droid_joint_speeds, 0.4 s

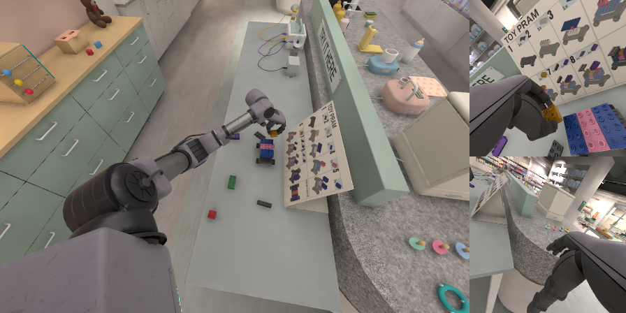R joints -33 81 136 32 -29 52, 411 -302 191, 11 24 -96, 94 30 18, 96, tips 15 -12 123, 26 105 124, 5 106 125, -16 106 122, -40 102 103. L joints 23 39 82 47 -71 -17, 573 512 123, 1 1 -100, -98 20 -1, 26, tips 14 -27 124, 22 -67 126, 5 -68 125, -12 -41 57, -27 -39 53. Torso joints 520. Base. Head 68 57. Camera 186 65 770, 20 50 -84, 93 -37 0

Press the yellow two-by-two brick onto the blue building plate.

[0.00, 0.00, 0.00, 0.00, 0.00, -0.01, 0.00, 0.000, 0.000, 0.000, 0.000, 0.000, 0.000, 0.000, 0.000, 0.000, 0.000, 0.000, 0.000, 0.000, 0.000, 0.000, -0.31, 0.19, 0.35, 0.48, -0.05, -0.37, 0.89, 0.000, 0.000, 0.000, 0.000, 0.000, 0.000, 0.000, 0.000, 0.000, 0.000, 0.000, 0.000, 0.000, 0.000, 0.000, 0.000, 0.000, 0.000, 0.000, 0.00, 0.00]
